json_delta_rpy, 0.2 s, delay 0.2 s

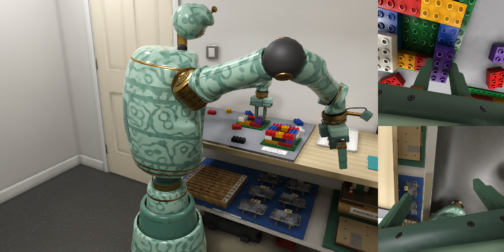R 519 -363 163, 26 -1 -97, -36 -93 -9, 110. L 551 302 63, 0 -1 -100, 75 -66 1, 30. Base. Camera -95 -1096 571, 16 92 -35, 98 -18 -1

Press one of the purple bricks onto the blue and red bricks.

{"left": {"position": {"x": 0.6, "y": -0.8, "z": -8.1}, "grip": 0.19}}
